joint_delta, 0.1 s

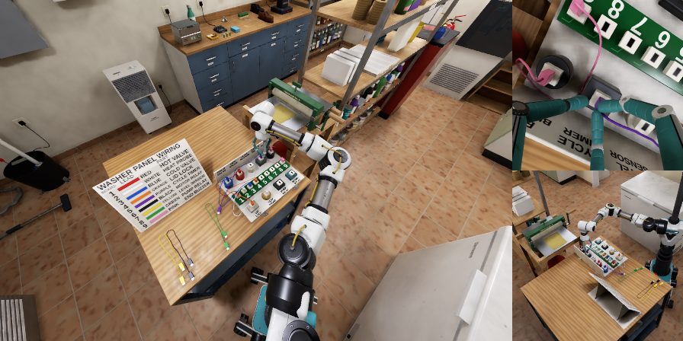R joints 78 106 -57 98 98 -98 -66, 357 -713 95, 2 1 -100, 50 86 2, 9, tips 0 -20 200, 6 3 197, -6 3 198. Torso joints 195. Base. Head -71 56. Camera 178 -74 902, 18 -53 -83, -95 -32 0

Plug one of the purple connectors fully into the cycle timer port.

R496498491497500507497504t500499500i500503502m499504502 T499 B500500500
